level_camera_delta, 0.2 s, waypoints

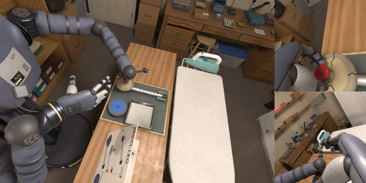R -113 398 297, 6 27 96, 100 -7 -4, 96, tips 15 -12 123, 21 106 124, 4 106 125, -13 107 122, -28 104 102. L 10 776 598, 0 100 0, 30 0 -96, 29, tips 15 -25 124, 24 -68 126, 6 -69 125, -10 -43 56, -22 -41 51. Camera 888, 10 83 54, 99 -11 0

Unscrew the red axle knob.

R500500500 L500500500500502500485t501490498i499506499m500505499r500500500l501501501
